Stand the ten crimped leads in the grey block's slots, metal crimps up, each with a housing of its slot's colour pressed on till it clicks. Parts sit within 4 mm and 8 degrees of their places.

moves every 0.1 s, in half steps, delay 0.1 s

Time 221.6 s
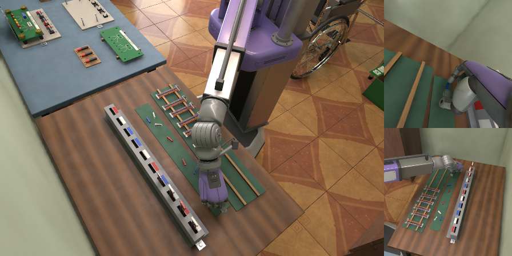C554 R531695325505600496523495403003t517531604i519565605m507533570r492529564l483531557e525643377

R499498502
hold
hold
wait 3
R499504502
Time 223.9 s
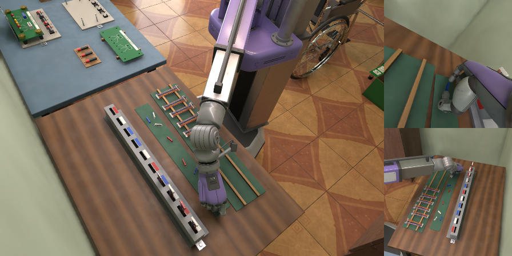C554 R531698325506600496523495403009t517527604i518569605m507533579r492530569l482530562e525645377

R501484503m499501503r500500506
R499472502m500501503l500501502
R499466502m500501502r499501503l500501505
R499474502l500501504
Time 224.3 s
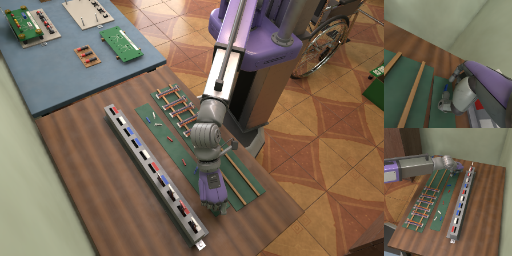C554 R531695325506600496523495403010t517527604i517569605m506535585r492530576l482531566e525643377

R499486502r500501501
hold
hold
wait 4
R502510501498500506500
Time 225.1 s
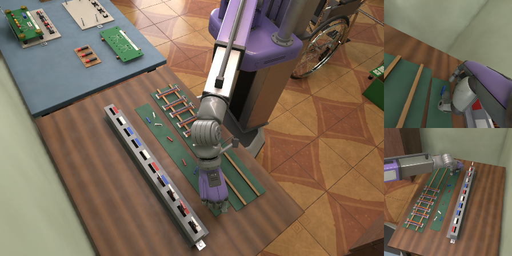C554 R531692325506600496523495403011t517527604i517569605m506536586r492531578l482532570e525640377

R502522501499500510500
R502528501
R499520502
R499514502
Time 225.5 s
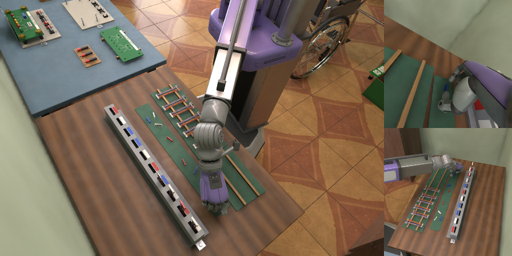C554 R531696324501600496523496403011t517527604i517569605m506536586r492531578l482532570e526643377

hold
R501502503
hold
Rt500504500i500497500
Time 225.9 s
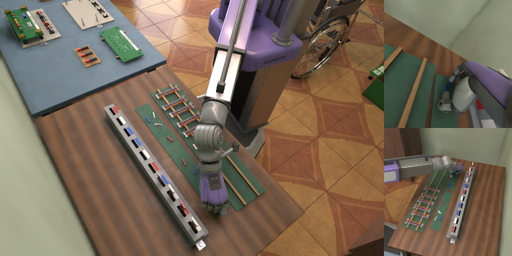C554 R531698325501600496523496403011t517527604i517569605m506536586r492531578l482532570e526645377

Rt500505500i501495500
hold
Rt500501499i500498499m500500499r500500499l501500500
Rt500501498i500498498m500499496r500499496l501500497
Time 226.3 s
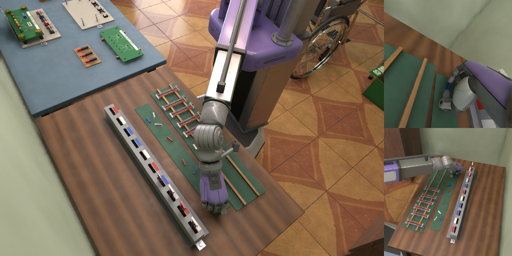C554 R531698325501600496523496403006t517530605i518566605m506536586r492531578l482532570e526645377

Rt500503498i500497498m500498496l501499496
R500498500m500498496r500499496l501499496
R500496500m500498496r500499496l501499496
Rt501503499m500499496r500499496
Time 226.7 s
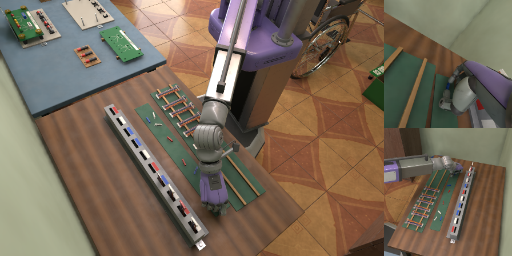C554 R531698325501600496523496403004t517530604i518565604m506534582r492530574l483531565e526645377

R499496502m500499496r500499496l501500497
Rm500500497r500499496
hold
hold
R499494502t500505498i501495498m500500499r500500498
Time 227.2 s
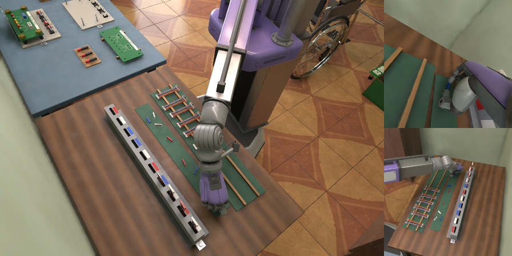C554 R531698324501600496523496403004t518530604i518565604m506533577r492529570l483531561e526644377

R499488502t500508497i501492497m500500497r500500497l501500499
R499474504499498502500t500509496i501491496m500499496r500500496l501500498
R494458504499496504500i502491496m500499496l501500498
R487442508497494509500m500499497r500500496l500500498
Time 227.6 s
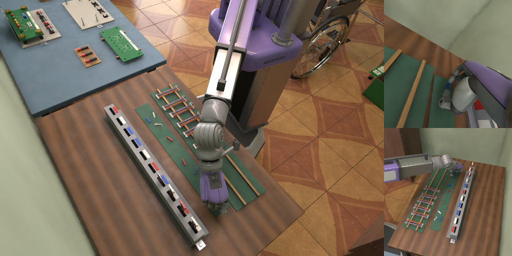C554 R531696325501600496523496403003t518530604i518565605m507533574r492529568l483531560e526643377

R475430513494490513500m500500498
R457424521493488515500t500510496m500500498r499500497l500500499
R440420528492486516500
R425426534492484518500
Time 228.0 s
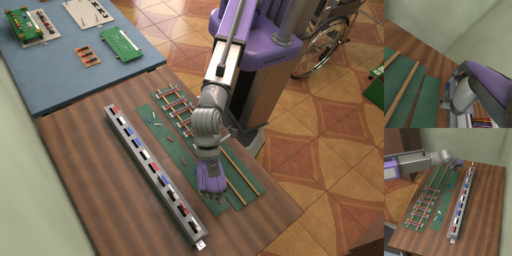C554 R525682327493599492531494405003t517531604i519565605m507532570r492529565l483531557e524633380

R418436536492484518500
R415448535490486518500
R413456532490486518500
R419468528490486516500
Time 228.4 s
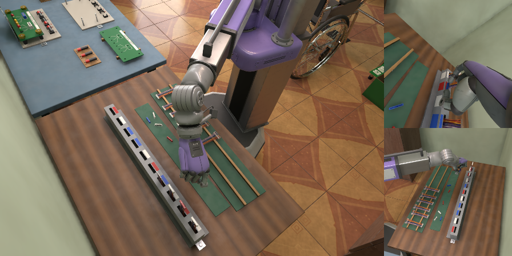C554 R511671333483598485540493409003t517531604i519565605m507532570r492528564l483531557e514623388

R425478523490486516500
R437488517491488514500t501509496
R446496509491488514500
R459502503492490512500
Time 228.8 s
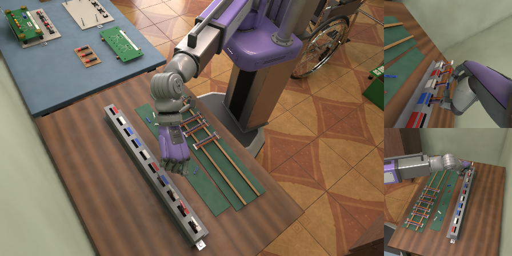C554 R495666337475594476550492414003t517531604i519565605m507532570r492528564l483531557e503620393

R471506499492492510500
R485504499
hold
hold
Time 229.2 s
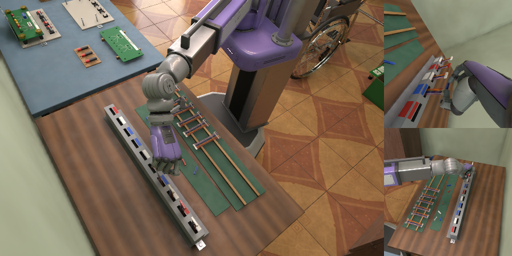C554 R489667336471591471554491416003t517531604i519565605m507532570r492528564l483531557e498622394

hold
R499498502500498500500
hold
hold
R501498503
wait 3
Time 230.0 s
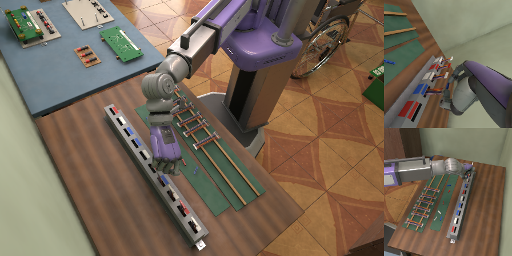C554 R489667336471591471555491417003t517531604i519565605m507532570r492528564l483531557e498622394

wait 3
R491504495491500514500
R484512490485500527500
R484516490478500533500
R491512495480500529500
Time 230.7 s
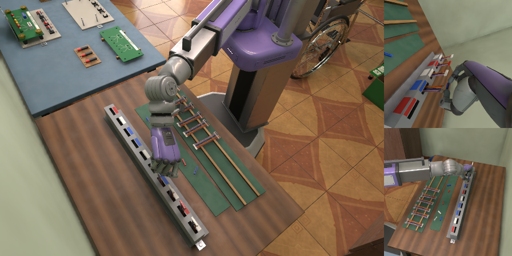C554 R488668335464587467556492417003t517531604i519565605m507532570r492528564l483531557e499624395

R496510501485500518500
R499510502493500508500
R503506505
R506502506
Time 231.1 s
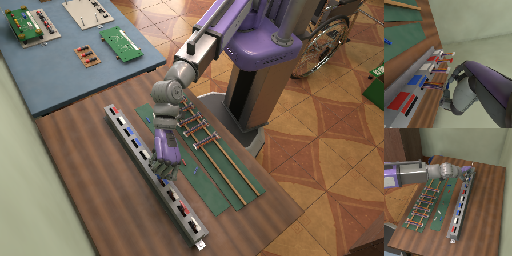C554 R486671334452578459557492418003t517531604i519565605m507532570r492528564l483531557e503630398

R508498509
R508498507
hold
hold
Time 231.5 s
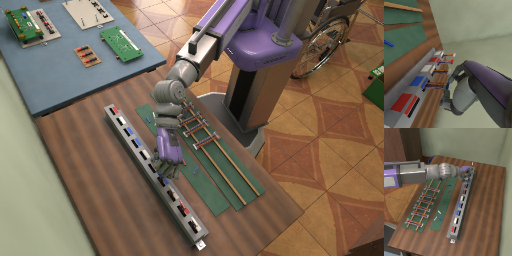C554 R487671335452578459557491418003t517531604i519565605m507532570r492528564l483531557e504630399

R499492502503500497500
R499486502506500494500
R501482504511500487500
R504482506513500479500
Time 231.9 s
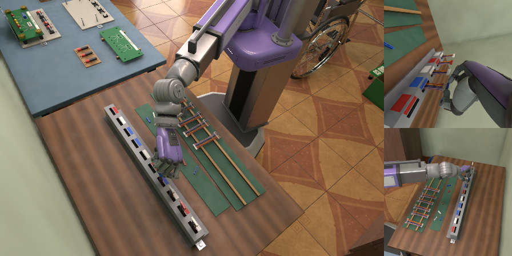C554 R488670335455580461557492418003t517531604i519565605m507532570r492528564l483531557e504629398

R504482506517500474500t502508496
R504484506516500476500
R503488505511500485500
hold
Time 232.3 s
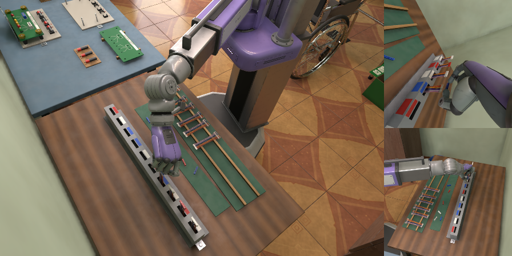C554 R489667336467590470555492417003t519531604i519565605m507532570r492528564l483531557e499623395

Ri501492496
R500498500501500498500
hold
R499498502500500500500
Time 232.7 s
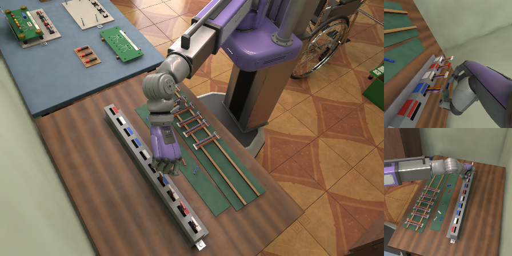C554 R489667336469591471555492417003t519531604i518565605m507532570r492528564l483531557e498622394

hold
R503504505492500510500
R504512506484500522500
R506518506477500532500
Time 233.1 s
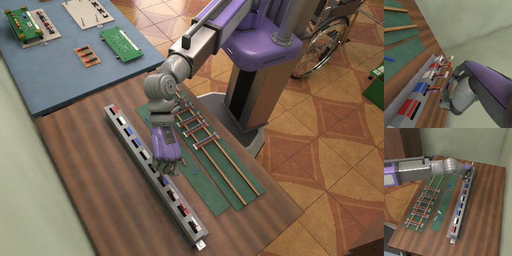C554 R489668336466589469556492417003t519531604i518565605m507532570r492528564l483531557e499623395

R503518505474500533500
R499512502482500523500t499508496
R497504501492500512500
R498500499
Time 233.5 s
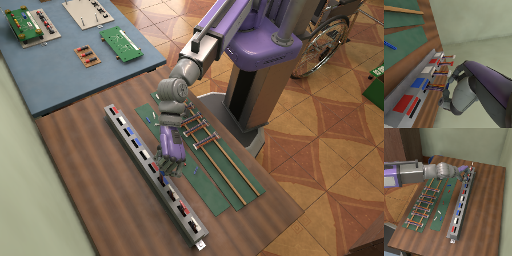C554 R489670336451577458557491418003t519531604i518565605m507532570r492528564l483531557e506630401

R498500499
hold
hold
R500498500
hold
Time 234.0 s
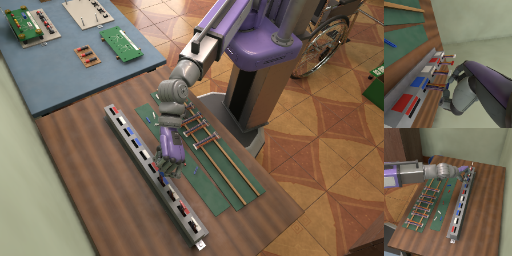C554 R488671336450576458557492418003t518531604i518565605m507532570r492528564l483531557e506631401

hold
hold
R499498504
hold
hold
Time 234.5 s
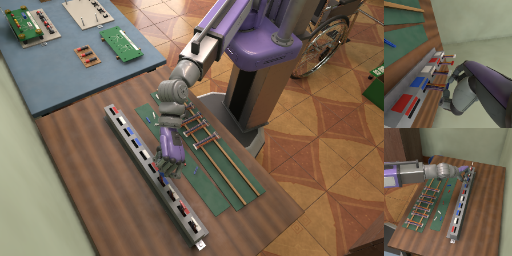C554 R488671335450576458557492418003t518531604i518565605m507532570r492528564l483531557e506631400

hold
R500496500
hold
R503498499
hold
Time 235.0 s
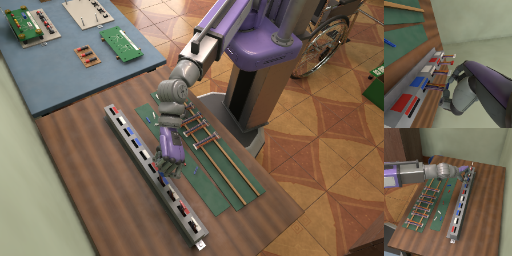C554 R488671335450576458557492418003t518531604i518565605m507532570r492528564l483531557e506631400

R502498501
hold
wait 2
R499498502501500496500
R497498501505500491500
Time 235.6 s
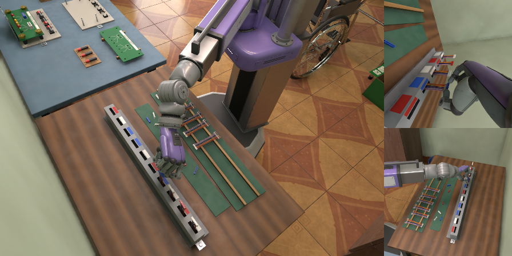C554 R489671335450576458557492418003t518531604i518565605m507532570r492528564l483531557e506631400

R495496503509500486500
R495496503511500485500
R497496503512500483500
R497496501515500482500
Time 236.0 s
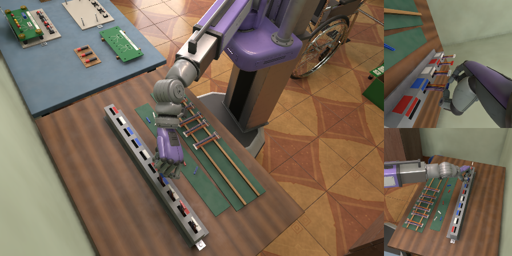C554 R488671335456581462557492418003t518531604i518565605m507532570r492528564l483531557e503629398

R496496501515500482500
R496496499515500480500
R496498499516500478500
R498498499516500478500
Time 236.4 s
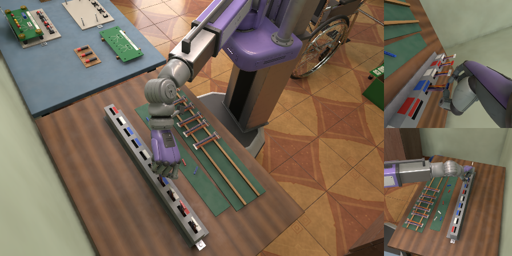C554 R488671335466589470556493417003t518531604i518565605m507532570r492528564l483531557e498626394

R496496501516500478500
R496496501516500478500
R496496499516500476500
R498498499516500476500
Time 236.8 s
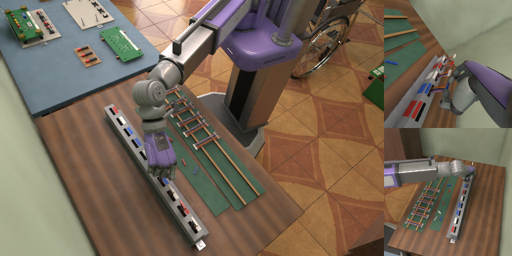C554 R488671335480596480555494416003t518531604i518565605m507532570r492528564l483531557e492623389

R498498499516500476500
R497498501516500478500
R497498501515500480500
R497498501515500482500
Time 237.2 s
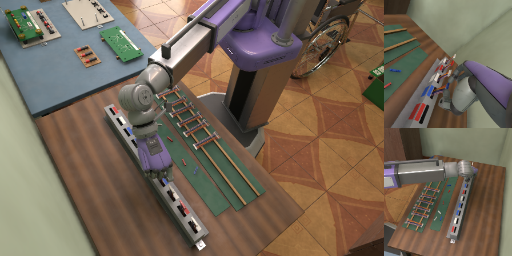C554 R488671335495599490554494416003t518531604i518565605m507532570r492528564l483531557e485622383

R498498499511500487500
hold
R501498503
hold
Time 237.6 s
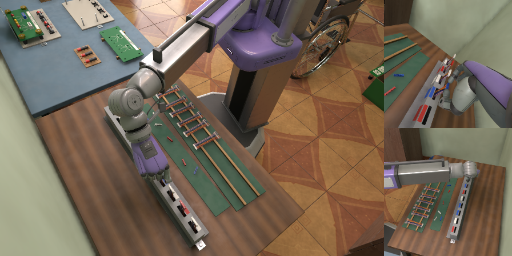C554 R488671335505600498553496415003t518531604i518565605m507532570r492528564l483531557e481622379

hold
hold
R501502503
R501506503
R501510503
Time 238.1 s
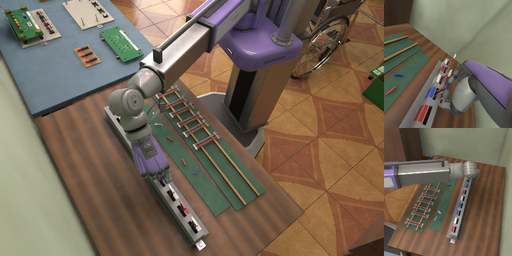C554 R488672335505600498553496415003t518531604i518565605m507532570r492528564l483531557e481622380

R501512503
R499516502
R499520502t500509497i501491496
Rt500511496i501489495
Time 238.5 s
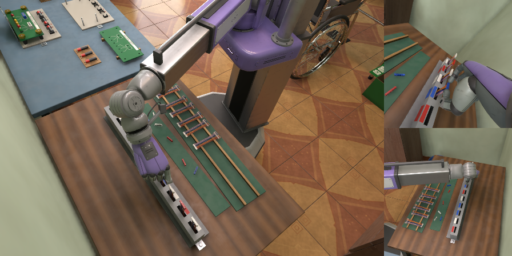C554 R488673335505600497553495415003t518530604i518565604m507532570r492528564l483531557e481624380

Rt501514493i502486494
R497508501t502518491i503484493
R497500501t502519490
R497494501i503483492
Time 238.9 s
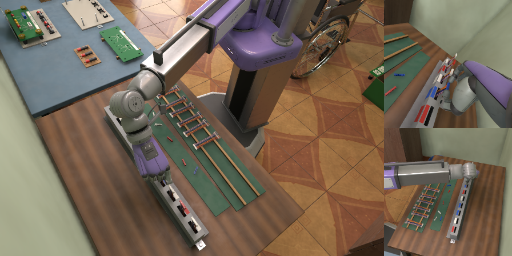C554 R488673335505600497553495415003t518530605i518565603m507532570r492528564l483531557e481624379

R499488502
R501480503t501517491i501484491
R501474504t501515493i498486492
R501480504t501513494i498487493
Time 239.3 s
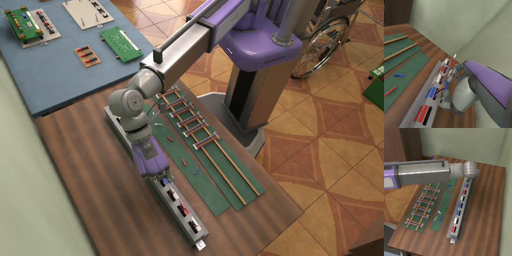C554 R488671335505600498553496415002t518531605i521565605m507532570r492528564l483531557e481623380

Rt502512494i501488494
Rt502511494i502489494
Rt501509495i501491495
Rt501508495
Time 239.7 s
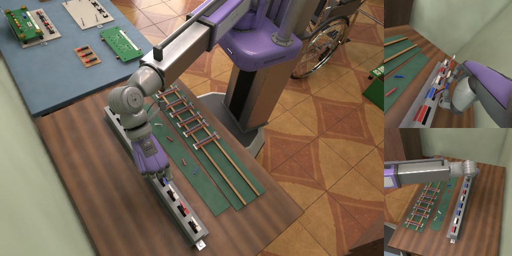C554 R488670335505600498553496415002t518531605i519565605m507532570r492528564l483531557e481621380

R499502502t501507496i500492496
R499510502i501493496
R501516503
R501514503i501493497
